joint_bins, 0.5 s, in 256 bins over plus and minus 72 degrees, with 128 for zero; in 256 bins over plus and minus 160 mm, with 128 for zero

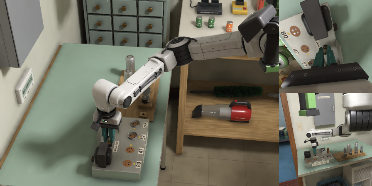R joints 38 68 -91 83 69 -87 157, 922 -17 90, -1 -1 -100, 94 -35 0, 14. Torso joints 564. Base. Camera 943 1233 1270, -9 -79 -61, -99 12 -1

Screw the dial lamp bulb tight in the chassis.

128 127 130 127 127 126 140 79 128 128 128 128
